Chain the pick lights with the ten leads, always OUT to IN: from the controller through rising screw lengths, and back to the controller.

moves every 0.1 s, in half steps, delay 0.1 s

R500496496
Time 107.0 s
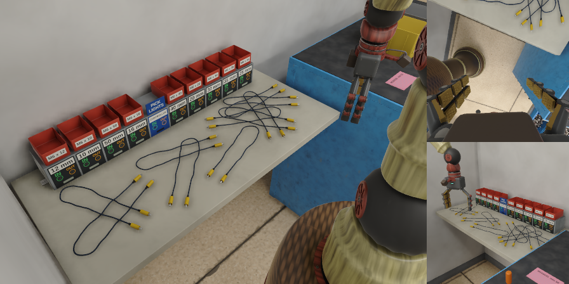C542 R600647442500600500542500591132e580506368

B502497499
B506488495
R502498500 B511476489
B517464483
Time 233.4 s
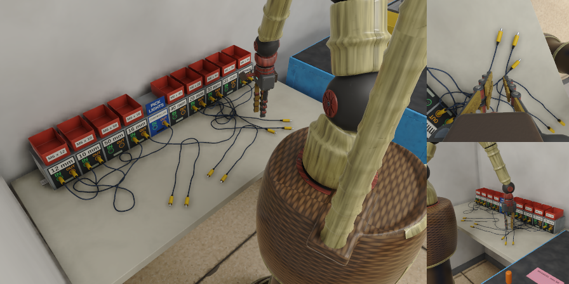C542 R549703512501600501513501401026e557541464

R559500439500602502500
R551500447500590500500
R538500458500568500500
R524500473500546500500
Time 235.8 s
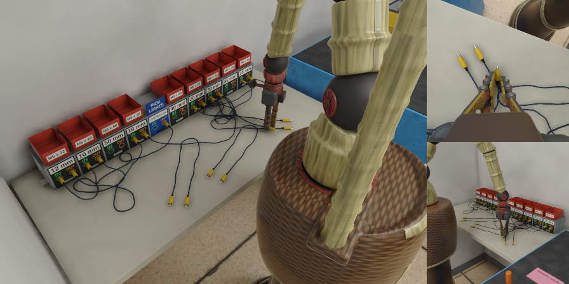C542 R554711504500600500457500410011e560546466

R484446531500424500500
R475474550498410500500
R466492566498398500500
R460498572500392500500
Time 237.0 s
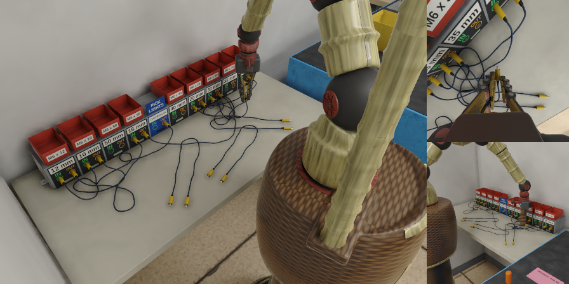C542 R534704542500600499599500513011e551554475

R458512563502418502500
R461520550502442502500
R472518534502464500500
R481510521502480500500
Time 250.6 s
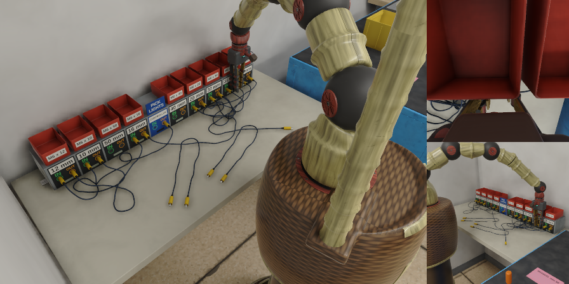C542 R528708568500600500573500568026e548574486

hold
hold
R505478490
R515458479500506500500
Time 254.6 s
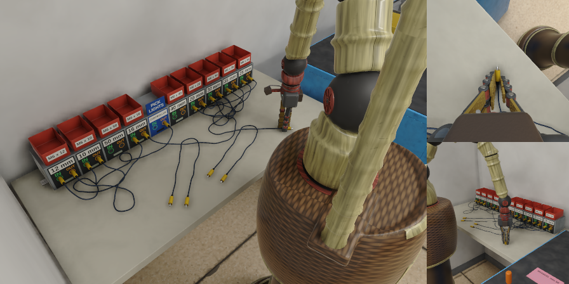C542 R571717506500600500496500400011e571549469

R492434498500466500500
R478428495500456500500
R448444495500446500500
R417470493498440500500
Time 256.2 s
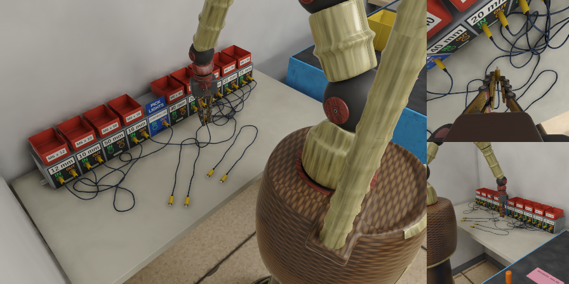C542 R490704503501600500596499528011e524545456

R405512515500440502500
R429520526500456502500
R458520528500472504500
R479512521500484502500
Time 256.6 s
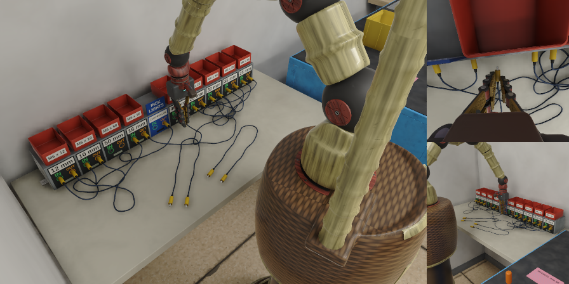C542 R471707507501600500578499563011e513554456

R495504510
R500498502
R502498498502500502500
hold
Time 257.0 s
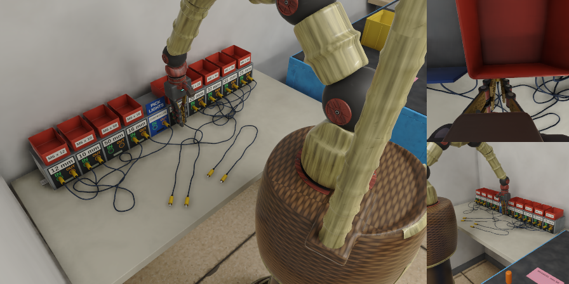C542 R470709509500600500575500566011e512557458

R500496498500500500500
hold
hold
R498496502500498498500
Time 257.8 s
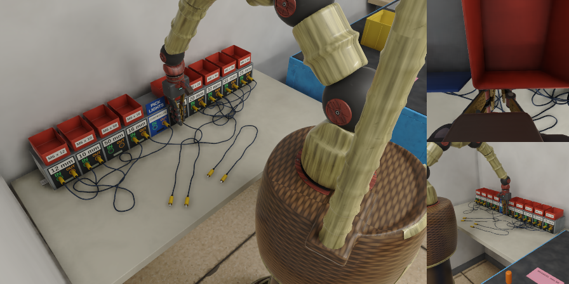C542 R468708511501600499573500568011e511559459

R492492508502500502500
R489490511
R487490513504500504500
R485490515
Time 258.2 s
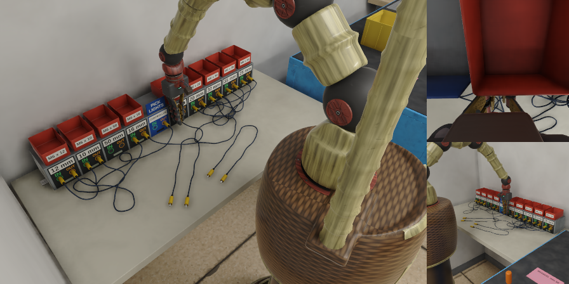C542 R467708512502600498573500568011e511560459

R485488517
R485486517506500504500
R485486517
hold
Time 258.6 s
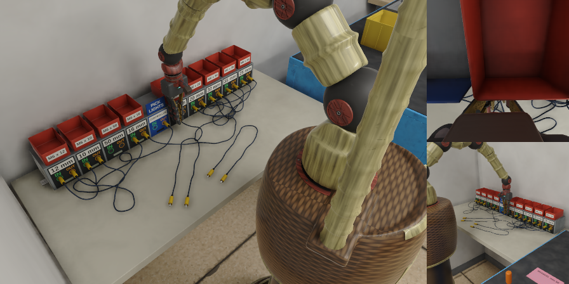C542 R467709513502600499573500568011e510561460

hold
R492490508502500504515
R500494500500500502500
R502496498
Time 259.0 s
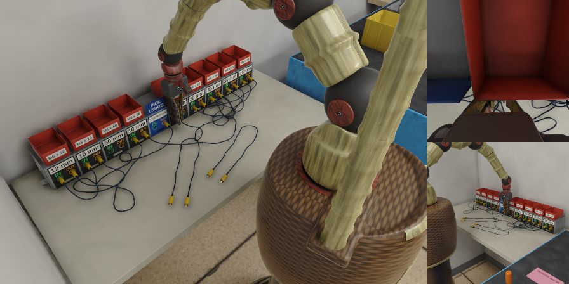C542 R467709513501600498573500568011e510561460

hold
hold
hold
hold
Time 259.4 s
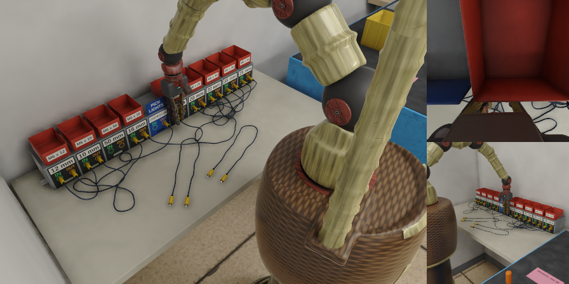C542 R466709513501600499573500568023e510560459

hold
hold
hold
R507476488
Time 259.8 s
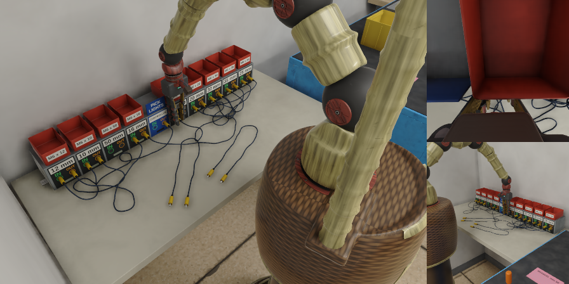C542 R467708513501600499573500568026e511560459

R517458477500494500500
R530450458502478500500
R544464435500460500500
R555482413500440500500
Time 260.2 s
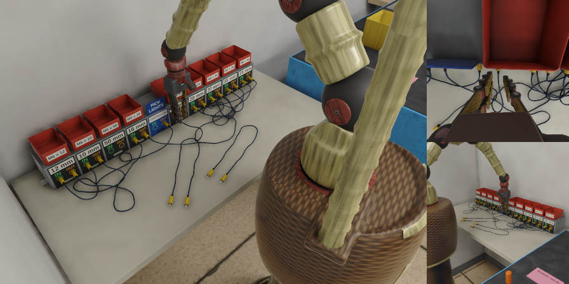C542 R471702507501600500566500575026e513552456

R564496398500422498500
R570504390500412498500
R570504388500410500500
R572504386498410500500
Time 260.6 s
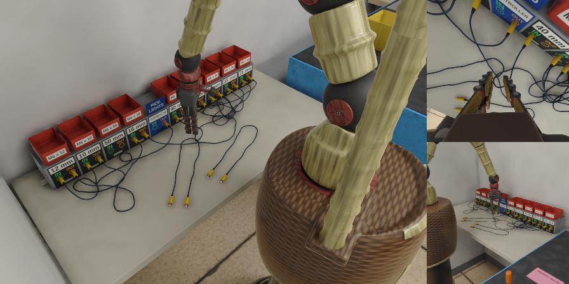C542 R484701486501600501516499599026e518541448

R574504386498408498500
R574504386498408498500
R572506388500410500500
R566504398498418500500
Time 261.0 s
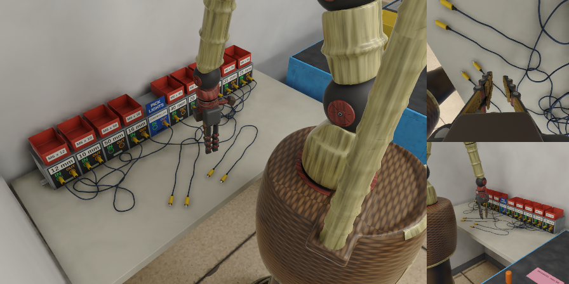C542 R499702463500600501453500588026e522534439

R559502410498428500500
R542502435498446500500
R530502456500464498500
R513498481500482498500
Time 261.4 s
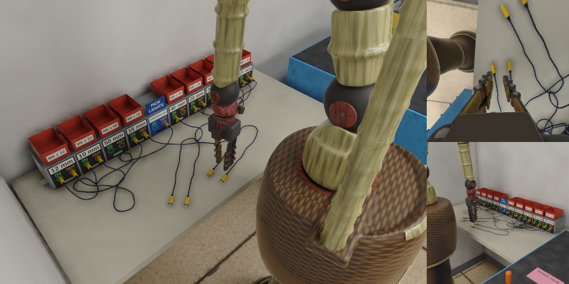C542 R510703446500600500418499558026e524531433

R506498492
Re489500515
hold
hold
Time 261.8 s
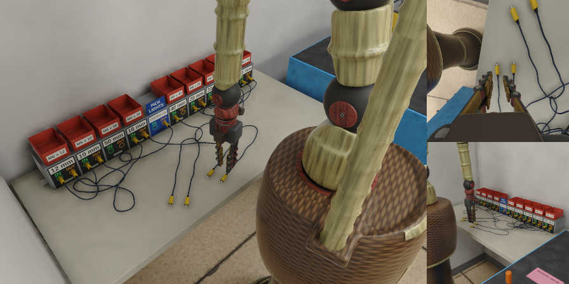C542 R510704445500600500415500553026e523531432

R502512500
R504530498500498500500
R504550498
R502554500500498502474
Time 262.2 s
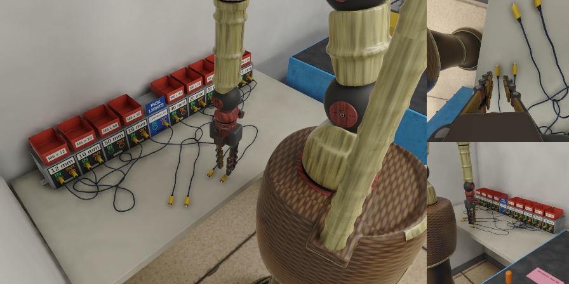C542 R511708444501600500415501553026e522534434

R502544500500498502500
R502528500
Re530522468
R502500498
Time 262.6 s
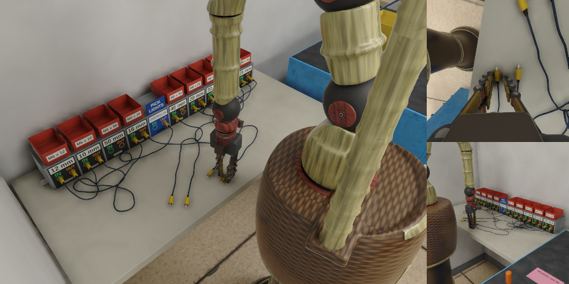C542 R511716445500600500415500552025e518543438

Re534512464
Re534510464
R502498500e534510464
Re534510464
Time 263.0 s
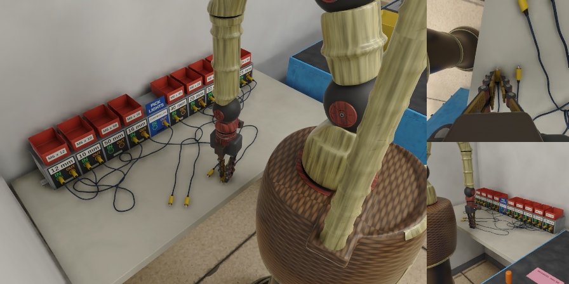C542 R511717445500600500415500552011e518543438

Re534510464
Re534510464
Re534510464
Re534510464
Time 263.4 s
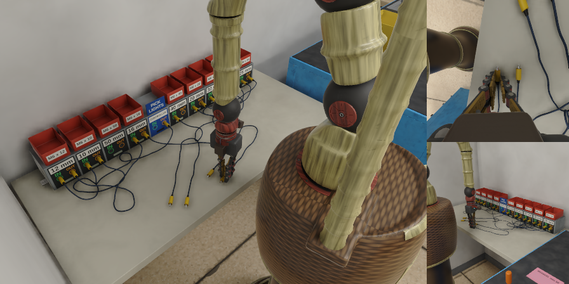C542 R511717445500600500415500552011e518543438

Re534510464
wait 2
R502476500500508500500
R502454502500518500500
R497432510500530500500
R493430522500542500500
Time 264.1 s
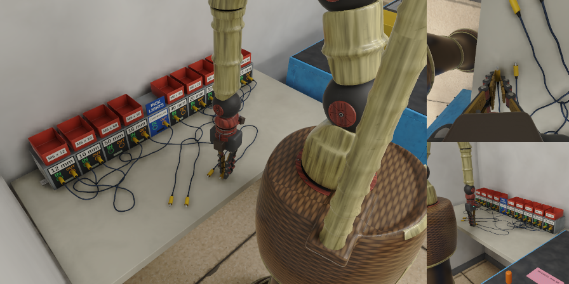C542 R510711445500600500419500559011e519539436

R479450553498554500500
R469476582498566500500
R456494609500576500500
R453498623500582500500
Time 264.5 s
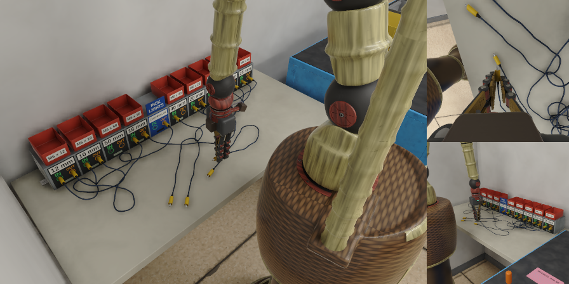C542 R505703457500600499450500587011e523532437

R451498625500586500500
R451498623502586500500
R453498623502586500500
R451498621502586500500
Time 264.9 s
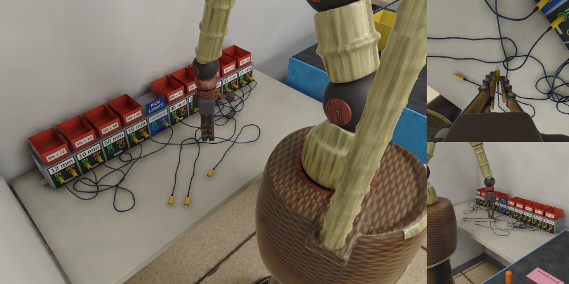C542 R495703483501600499509501600011e522538447

R451498621502584502500
R450504613502580500500
R453512593502564502500
R458520569504544502500
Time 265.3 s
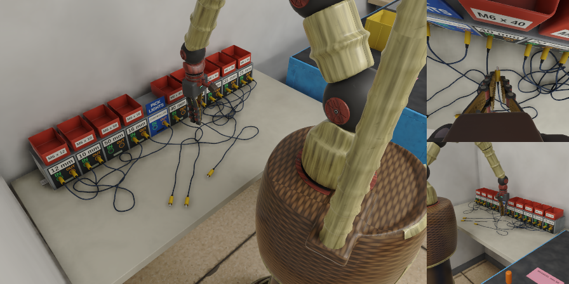C542 R484704508501600498562501578011e520548458

R468518542504526502500
R479512521502514500500
R490504505
hold
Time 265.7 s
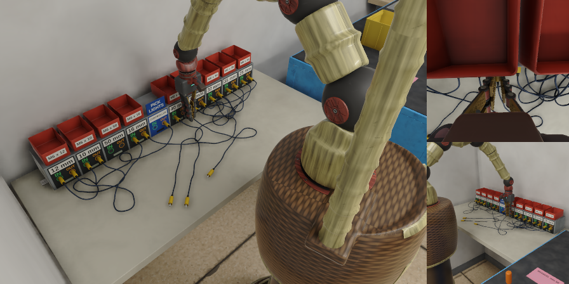C542 R478708517500600499575500566011e517556463

R500496496
hold
hold
R496496502
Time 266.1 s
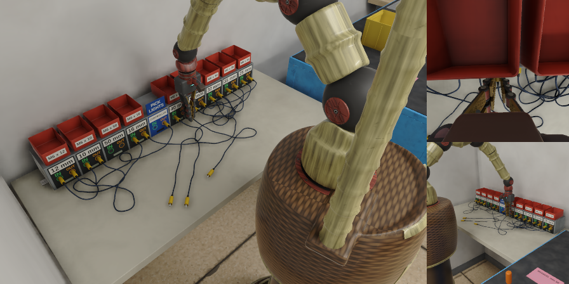C542 R478708517500600500575500566011e517557463

R490496507498498498500
R488494509
R490496507
R490494509
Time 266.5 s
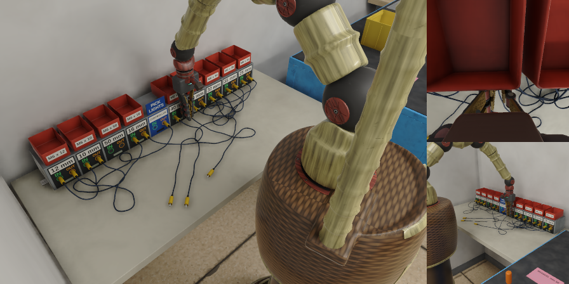C542 R476708519501600498574500567011e516559463

R492492508502500502500
R491490511504500504500
R489488513
R487488515
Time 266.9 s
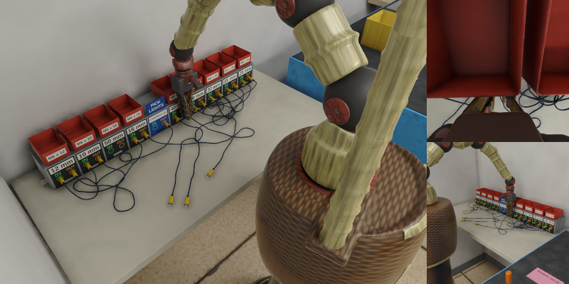C542 R475708519501600498574500567011e515560464

R485488517
R485486517506500504500
R485484517
R485484517506500506500
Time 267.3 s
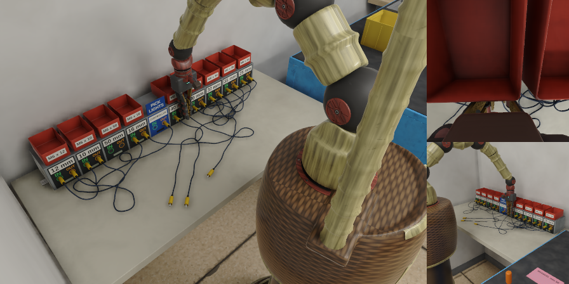C542 R475708520501600498574500567011e515561464

hold
hold
R492490508504500502515
R500494500502500500500
R502494498
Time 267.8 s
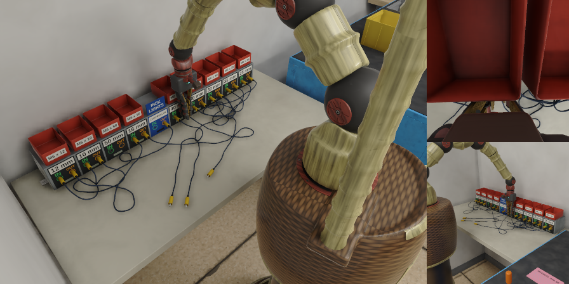C542 R475708520501600498574500567011e515561464

hold
hold
hold
R504494496500500500500
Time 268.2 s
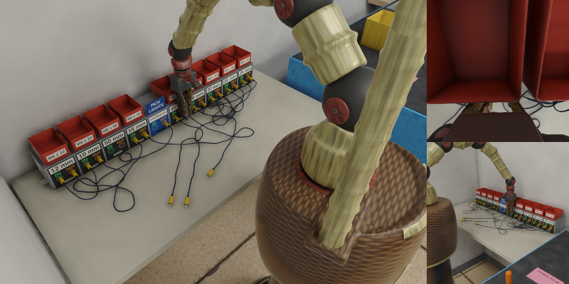C542 R474708520501600499574500567020e515560464

R502496496
hold
hold
hold
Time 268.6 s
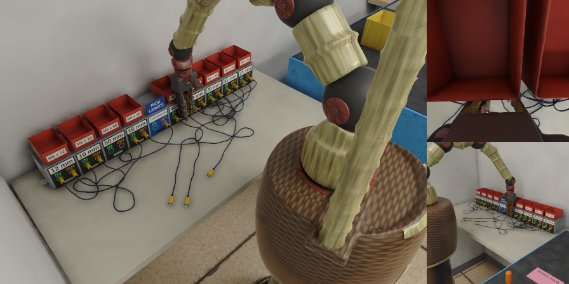C542 R475708520501600499574500567026e515560464

R507476490
R515458479500494500500
R522452461500480502500
R527464438500464500500
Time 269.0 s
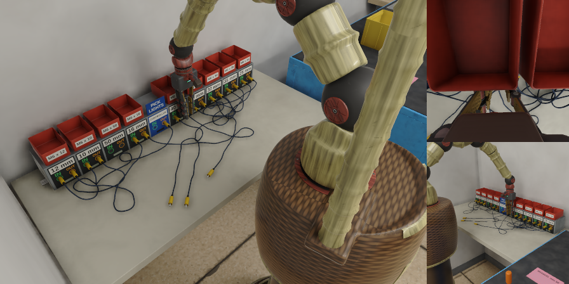C542 R476705519501600499573500568026e516556462

R531480416500442500500
R534494398500424500500
R537504384500412500500
R537504380500406500500
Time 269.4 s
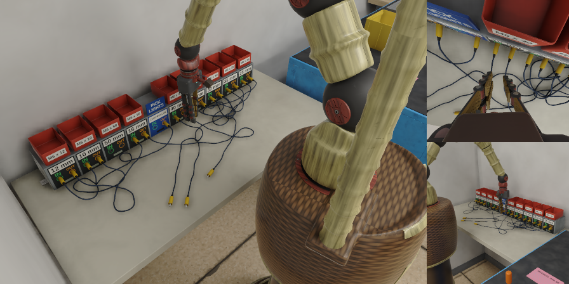C542 R482700503501600500542500591026e519545455

R541504379500404500500
R541504379500404500500
R541504379498404500500
R539504382498406498500
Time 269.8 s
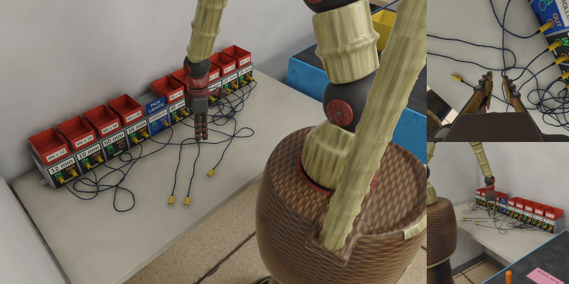C542 R490702479500600501476499597026e519537445

R536504396498416498500
R531504412498430500500
R522502437498450500500
R516500457498466500500
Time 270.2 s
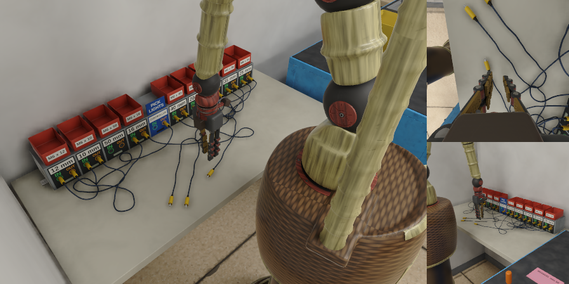C542 R497703457500600501425500566026e519533436

R507498480498482500500
hold
hold
hold
